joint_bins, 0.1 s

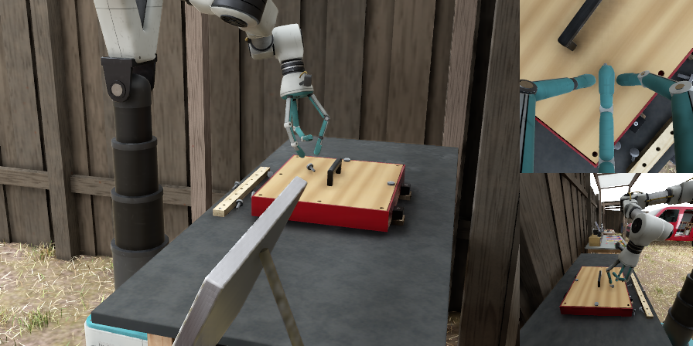R joints 82 7 -113 110 63 -89 -80, 471 62 102, 27 -23 -94, -95 -20 -23, 39, tips 0 -23 199, 19 11 200, 29 -17 160. Torso joints 486. Base. Camera 883 -1418 521, -33 90 -30, 94 34 0

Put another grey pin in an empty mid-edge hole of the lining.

128 129 128 128 127 129 126 57 128 128 128 128 128 128 128 128 128 128 128 128 128
